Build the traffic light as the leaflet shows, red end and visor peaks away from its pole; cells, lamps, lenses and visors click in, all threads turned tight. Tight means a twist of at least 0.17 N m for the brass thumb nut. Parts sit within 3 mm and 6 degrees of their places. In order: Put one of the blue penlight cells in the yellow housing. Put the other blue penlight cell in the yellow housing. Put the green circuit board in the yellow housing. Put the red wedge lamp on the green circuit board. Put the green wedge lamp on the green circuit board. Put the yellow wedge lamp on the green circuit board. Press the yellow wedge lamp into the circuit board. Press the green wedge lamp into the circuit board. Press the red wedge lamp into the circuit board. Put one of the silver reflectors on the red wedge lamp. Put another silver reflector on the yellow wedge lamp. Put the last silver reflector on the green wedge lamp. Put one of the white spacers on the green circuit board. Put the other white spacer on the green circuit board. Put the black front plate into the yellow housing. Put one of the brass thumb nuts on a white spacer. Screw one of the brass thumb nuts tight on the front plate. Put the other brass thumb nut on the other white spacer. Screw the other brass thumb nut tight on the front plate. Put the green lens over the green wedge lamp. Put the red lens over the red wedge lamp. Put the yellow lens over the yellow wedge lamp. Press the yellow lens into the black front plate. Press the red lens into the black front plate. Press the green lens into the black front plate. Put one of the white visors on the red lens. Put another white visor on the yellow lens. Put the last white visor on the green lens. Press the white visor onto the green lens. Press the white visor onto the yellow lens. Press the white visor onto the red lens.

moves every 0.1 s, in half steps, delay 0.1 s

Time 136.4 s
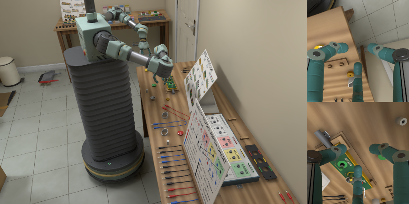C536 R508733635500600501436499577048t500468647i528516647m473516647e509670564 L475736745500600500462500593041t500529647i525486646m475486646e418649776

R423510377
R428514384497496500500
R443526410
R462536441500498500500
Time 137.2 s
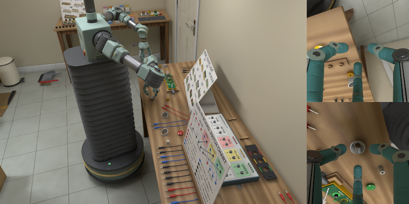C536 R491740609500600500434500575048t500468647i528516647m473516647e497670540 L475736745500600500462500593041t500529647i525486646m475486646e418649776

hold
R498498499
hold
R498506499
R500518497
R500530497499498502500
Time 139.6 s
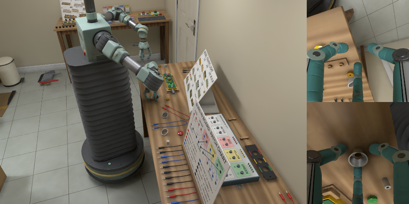C536 R492751608499600500433500574048t500468647i528516647m473516647e495675540 L475736745500600500462500593041t500529646i525486646m475486646e418649776

Rt500506500i496498500
Rt500506500i496497500m505497500
Rt500506500i496497500m505498500
Rt500506500i496497500m505497500
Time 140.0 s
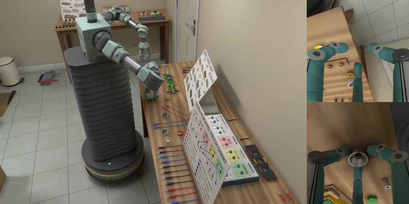C536 R492751608499600500433500574035t500476647i523514647m478513647e495675540 L475736745500600500462500593041t500529647i525486646m475486646e418649776

Rt500506500i496498500m505497500
Rt500506500i495498500m505497500
Ri495498500m505497500
Rt500503498i496498498m504497498
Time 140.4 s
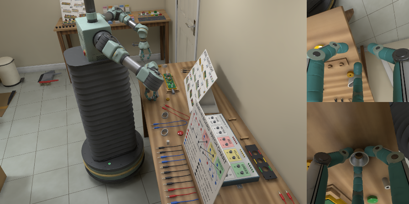C536 R492751608499600500433500574024t500482647i519511647m483510647e495675540 L475736745500600500462500593041t500529646i525486646m475486646e418649776

Rt500506496i493495496m508495495
hold
Ri494496497m507496496
hold
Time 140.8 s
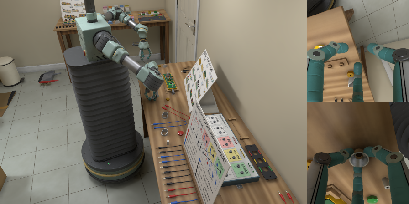C536 R492751608499600500433500574021t500483646i518510646m484509646e495675540 L475736745500600500462500593041t500529646i525486646m475486646e418649776

R498486499
R498466499
R510448513
R531440539500502500500e536476535
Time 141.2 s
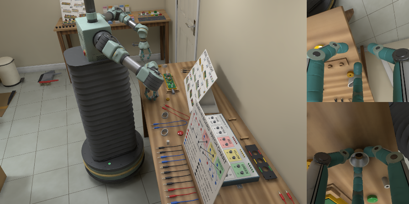C536 R492749608500600500433500574021t500483646i518510646m484509646e495675540 L475736745500600500462500593041t500529647i525486646m475486646e418649776

R554440567e551480562
R573448589500504500500e559484584
R583454602500504500500
R587458607500506500500
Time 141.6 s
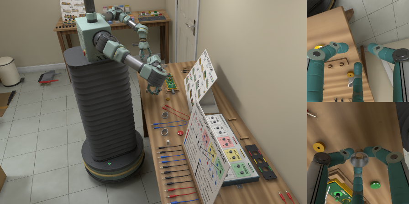C536 R498741616499600500434500575021t500484646i518510646m484509646e501671547 L475736745500600500462500593041t500529647i525486646m475486646e418649776

R588458608500506500500
R589458607501506498500
R589460607501506498500
R587464603501506498500
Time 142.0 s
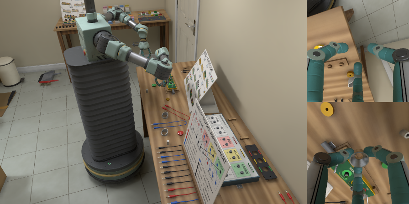C536 R512735632499600499436500577021t500484646i518510646m484509646e509670562 L475736745500600500462500593041t500529647i525486646m475486646e418649776

R574480590
R553504566
R531518539
R515518517
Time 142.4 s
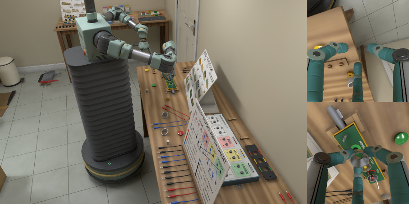C536 R524732647499600500438500578021t500484646i518510646m484509646e514668577 L475736745500600500462500593041t500529646i525486646m475486646e418649776

R505510504
hold
hold
R498500499500502500500
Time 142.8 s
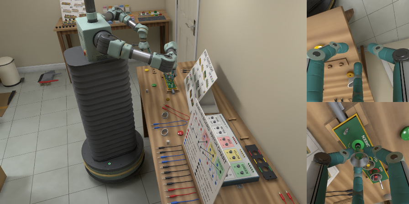C536 R526734649500600500438500578021t500484646i518510646m484509646e514669580 L475736745500600500462500593041t500529646i525486646m475486646e418649776

hold
R498498499
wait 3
R497496498
hold
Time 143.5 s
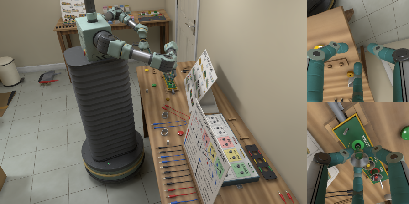C536 R526735649500600500439500579021t500484646i518510646m484509646e513669580 L475736745500600500462500593041t500529647i525486646m475486646e418649776

Rt500505498i493497497m506496497
hold
hold
R502508497499500502500
R505518496499500504500
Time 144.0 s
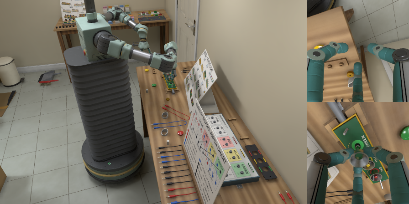C536 R526734649500600500439500579021t500483646i518510646m484509646e513669580 L475736745500600500462500593041t500529646i525486646m475486646e418649776

R504528498
R501534498
R500538497
R500540497
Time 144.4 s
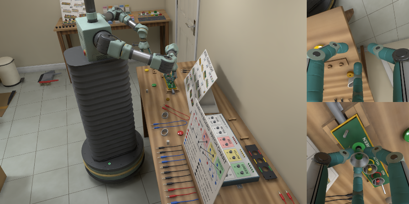C536 R527739649498600499439499579021t500483646i518510646m484509646e513671581 L475736745500600500462500593041t500529646i525486646m475486646e418649776

R498530496
R498516499
hold
hold
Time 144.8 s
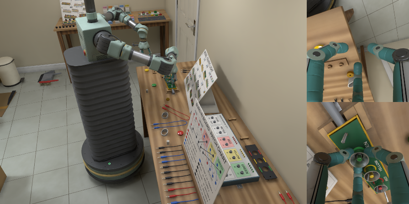C536 R527743649498600499439499579021t500484646i518511646m484509646e512674581 L475736745500600500462500593041t500529646i525486646m475486646e418649776

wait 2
Rt500502499i497498498m503498498
Rt500501500i499500500m501500500
Rt500498500i501501500m499501500
Rt500497500i502501500m498501500
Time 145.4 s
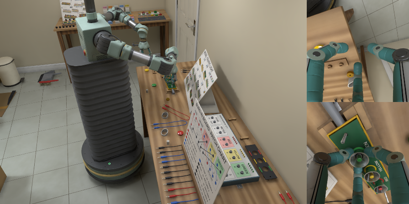C536 R527744649498600499439499579023t500483646i518511646m483510646e512674581 L475736745500600500462500593041t500529647i525486646m475486646e418649776

Rt500496500i503502500m497502500
Rt500491500i507504500m493504500
Rt500491500i505503500
Ri503501500
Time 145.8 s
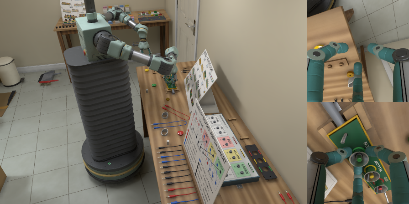C536 R527744649498600499439499579032t500478647i522513646m480512646e512674581 L475736745500600500462500593041t500529647i525486646m475486646e418649776

hold
hold
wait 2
R498486499
R498464499
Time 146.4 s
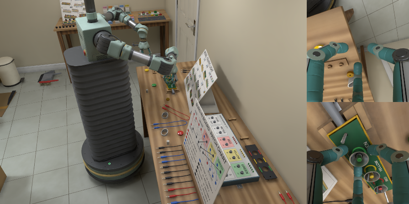C536 R527744649498600499439499579041t500471647i525514646m475514647e512674581 L475736745500600500462500593041t500529647i525486646m475486646e418649776

R496442482
R494424452500498500500
R491430417
R486452383
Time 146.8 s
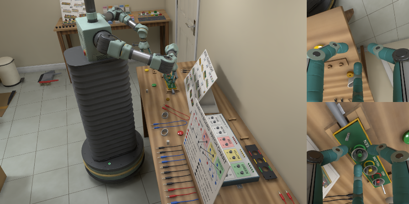C536 R526736646498600499438499579041t500471647i525514646m475514647e513670579 L475736745500600500462500593041t500529646i525486646m475486646e418649776

R485476359500498500500
R483494348
R482500343500498500500
R483500345
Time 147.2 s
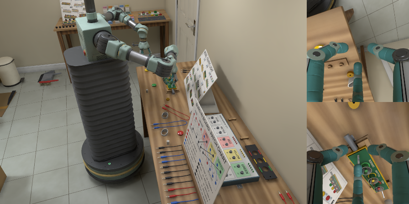C536 R524732625498600499438499578041t500471647i525514646m475514647e510666560 L475736745500600500462500593041t500529646i525486646m475486646e418649776

R481502344500498500500
R481500344
R481502344500498497500
R481500344
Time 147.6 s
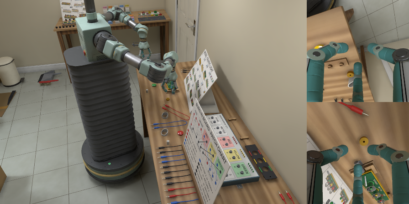C536 R522732602498600500437499578041t500471647i525514646m475514647e500662540 L475736745500600500462500593041t500529647i525486646m475486646e418649776

R481502344498496499500
R483500345
R483500345500496500500
R483500345
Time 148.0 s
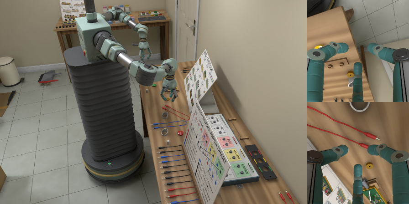C536 R520733578499600499436500577041t500471647i525514646m475514647e486655523 L475736745500600500462500593041t500529647i525486646m475486646e418649776

R481500344
R483500345
R481500344500498497500
R483500345
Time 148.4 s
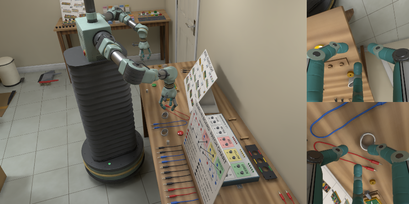C536 R517734555499600500435499576041t500471647i525514646m475514647e472646512 L475736745500600500462500593041t500529647i525486646m475486646e418649776

R481500344
R483500345500498500500e446464476
R483500345500498500500
R483500345
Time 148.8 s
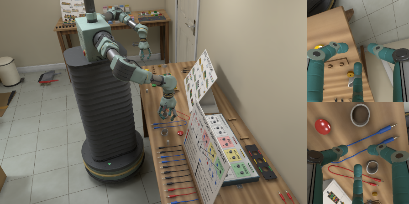C536 R515734531499600500434499575041t500471647i525514646m475514647e462638507 L475736745500600500462500593041t500529647i525486646m475486646e418649776

R482502347498498499500
R482504350500498497500
R483512371
R488528405498498499500
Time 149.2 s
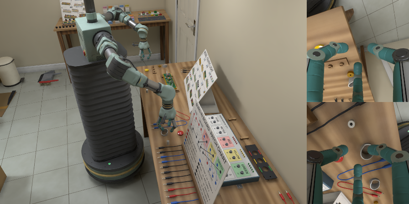C536 R513735508500600500434499575041t500471647i525514646m475514647e456635505 L475736745500600500462500593041t500529646i525486646m475486646e418649776

R491532443498498499500
R495526474
R497512490
hold
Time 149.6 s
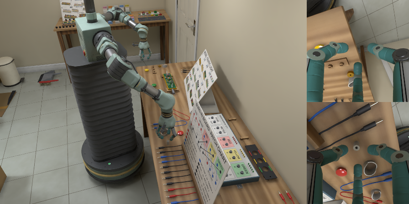C536 R512739499500600500433500574041t500471647i525514646m475514647e457636505 L475736745500600500462499593041t500529647i525486646m475486646e418649776

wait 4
R498498503
hold
hold
R498496503
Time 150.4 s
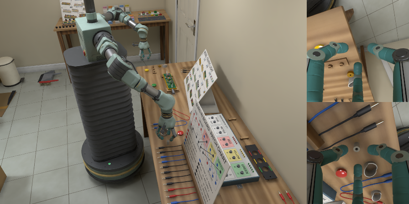C536 R512740499500600500433500574041t500471647i525514646m475514647e457636505 L475736745500600500462499593041t500529646i525486646m475486646e418649776

hold
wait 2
R500510500t500504500i497498500m503498500
R501522498t500505500i496498500m504498500
R501536498t500505500m504498500
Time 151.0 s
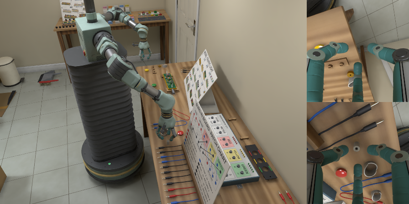C536 R512740499500600500433500574038t500473647i524513646m477514647e457636505 L475736745500600500462500593041t500529647i525486646m475486646e418649776

R501542498t500502499m503498499
R501542498t500505498i493496497m507496497
R498536499t500501500i499499500m502499500
R498524499500500500500t500504499i496498498m504498498
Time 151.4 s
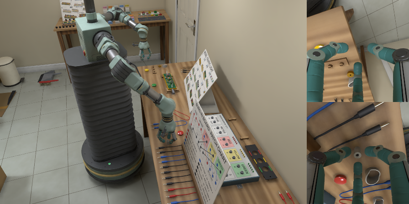C536 R513747498500600500433500574026t500478645i518511645m482510645e461639506 L475736745500600500462499593041t500529646i525486646m475486646e418649776

Rt500504499i496498499m504498499
Rt500498501i502501501m497501501
Ri503502502m496502502
hold
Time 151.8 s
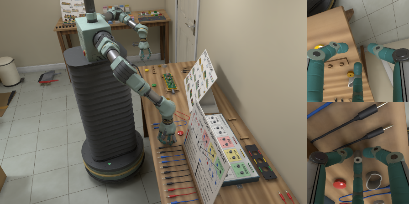C536 R512750498500600500433500574024t500479646i517510645m483510645e462641507 L475736745500600500462500593041t500529647i525486646m475486646e418649776

hold
Rt500505500i497498500m503498500
Rt500505500
Rt500505500i496498500m504498500
Rt500505500i496498500m504498500
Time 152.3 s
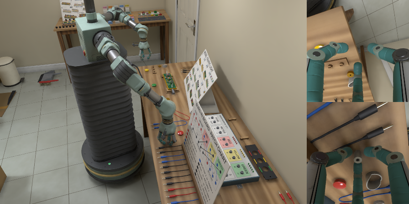C536 R512750498500600500433500574024t500481647i517510646m482510646e463641507 L475736745500600500462499593041t500529646i525486646m475486646e418649776

Rt500505500i496498500
Rt500505500i496498500m504498500
Rt500505500i496498500m504498500
Rt500505500i496498500m504498500
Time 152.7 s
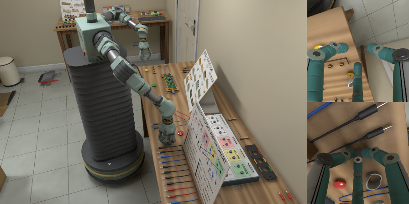C536 R512750498500600500433500574014t500487647i513508646m486508646e463641507 L475736745500600500462499593041t500529647i525486646m475486646e418649776

Rt500502499i498499499m502499499
Rt500504497i494496496m506496496
Rt500505496i493495495m507495495
Rt500505497i494496496
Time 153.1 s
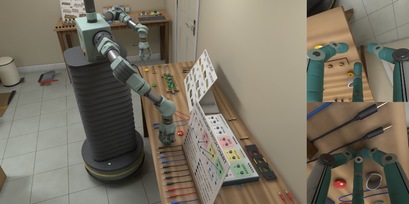C536 R512750498500600500433500574011t500488647i512507647m487508647e462641507 L475736745500600500462500593041t500529647i525486646m475486646e418649776

R499486502i494497497m506496497
R498464503
R500448523
R503446558
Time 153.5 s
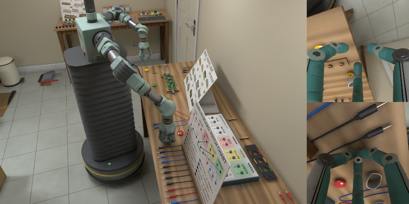C536 R513748498500600500433500574010t500488646i512507646m488507646e462641507 L475736745500600500462499593041t500529646i525486646m475486646e418649776

R507454596500502500500
R512466625
R514474639
R515480648500502500500
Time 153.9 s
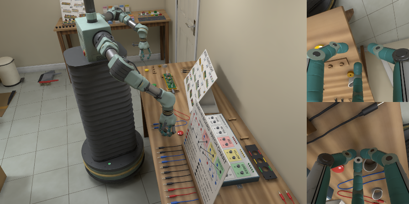C536 R514742509500600500433500575010t500488646i512507646m488507646e459637506 L475736745500600500462499593041t500529646i525486646m475486646e418649776

R514482649
R512482651500502500500
R512482651500504500500
R512482651
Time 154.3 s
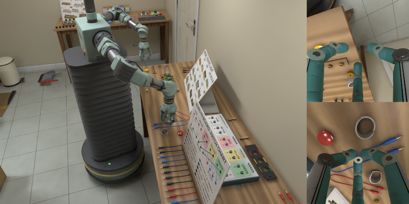C536 R516739531500600500434500575010t500488646i512507646m488507646e463640507 L475736745500600500462499593041t500529646i525486646m475486646e418649776

R512482651
R514482649501502498500
R512484651e576546549
R514484649501502498500
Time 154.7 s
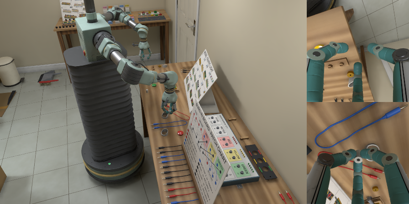C536 R518737554500600500435500576010t500488646i512507646m488507646e472646512 L475736745500600500462499593041t500529647i525486646m475486646e418649776

R512482651500502500500
R514482649500502500500
R512482651
R514482649500502500500
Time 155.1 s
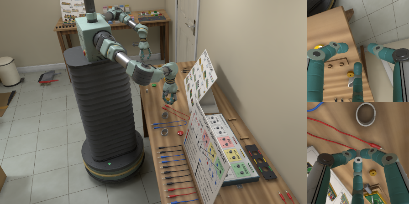C536 R521735577500600500436500577010t500488646i512507646m488507646e484653521 L475736745500600500462499593041t500529647i525486646m475486646e418649776

R512484651500502500500
R514484649
R512484651500502500500
R514482649501502498500
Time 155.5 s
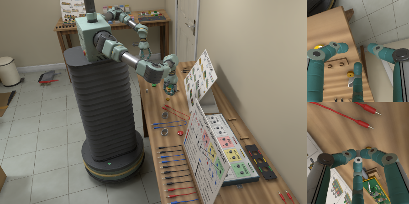C536 R523733599500600500437500578010t500488646i512507646m488507646e497660536 L475736745500600500462500593041t500529647i525486646m475486646e418649776

R514482649
R513482647501504498500e561510633
R510484631
R507486609
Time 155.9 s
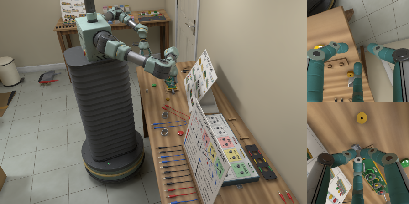C536 R526731622500600500438500578010t500488646i512507646m488507646e508663554 L475736745500600500462500593041t500529647i525486646m475486646e418649776

R504490576
hold
R501496518
hold
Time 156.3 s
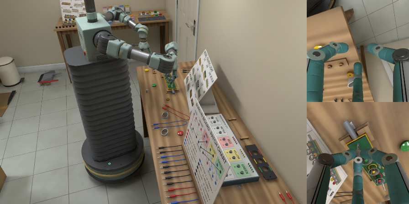C536 R527729637500600500439500579010t500488646i512507646m488507646e513663568 L475736745500600500462500593041t500529646i525486646m475486646e418649776

hold
hold
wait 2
R497498498
R498498496
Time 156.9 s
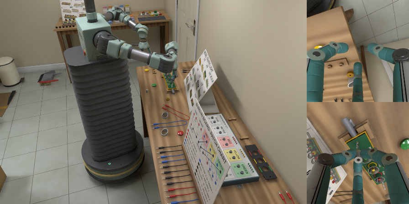C536 R527729637500600500439500579010t500488646i512507646m488507646e513663568 L475736745500600500462500593041t500529647i525486646m475486646e418649776

hold
R498498496i495496498
hold
hold
hold
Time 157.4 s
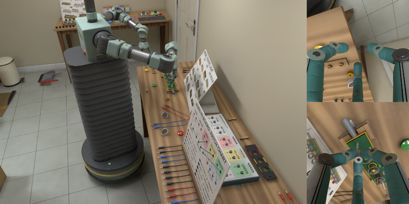C536 R527730637500600500439500579011t500488646i512507646m488507646e513663568 L475736745500600500462500593041t500529647i525486646m475486646e418649776

R501510498
R501522498
R501530498
R500534500
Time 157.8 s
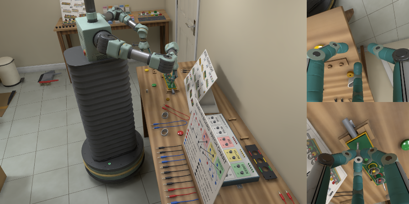C536 R528731637500600500439500579010t500488646i512507646m488507646e513664568 L475736745500600500462500593041t500529646i525486646m475486646e418649776

R498538499
R498542499
R498546499
R498546499
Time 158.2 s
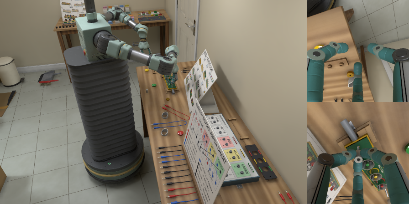C536 R528737637500600500439500579010t500488646i512507646m488507646e512667569 L475736745500600500462500593041t500529646i525486646m475486646e418649776

R498534499
hold
hold
hold
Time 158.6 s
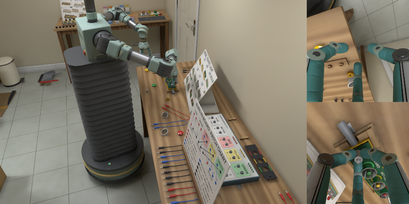C536 R528743637500600500439500579010t500488646i512507646m488507646e511671570 L475736745500600500462500593041t500529647i525486646m475486646e418649776

hold
Rt500502499i497498498m503498498
Rt500501500i500500501m501500500
Rt500499500i501501500m499501500
Rt500497500i503501500m498501500
